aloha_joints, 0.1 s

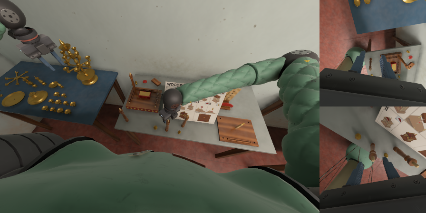R joints 81 28 -110 138 -113 80 68, 404 4 998, 0 0 -100, 71 -70 0, 51. L joints 113 99 -104 124 92 -98 -86, 499 606 1232, 0 0 -100, 93 -38 0, 40. Torso joints 846. Base. Head 9 59. Camera 128 16 1590, 51 8 -86, 16 -99 0
[1.964, 1.727, -1.815, 2.167, 1.598, -1.715, -1.509, 0.36, 1.421, 0.484, -1.916, 2.400, -1.976, 1.398, 1.183, 0.47, 0.846, 0.000, 0.000, 0.000, 0.157, 1.023]

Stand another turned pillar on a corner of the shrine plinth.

[1.964, 1.728, -1.815, 2.167, 1.598, -1.715, -1.509, 0.36, 1.417, 0.483, -1.920, 2.398, -1.982, 1.397, 1.183, 0.47, 0.846, 0.000, 0.000, 0.000, 0.157, 1.022]
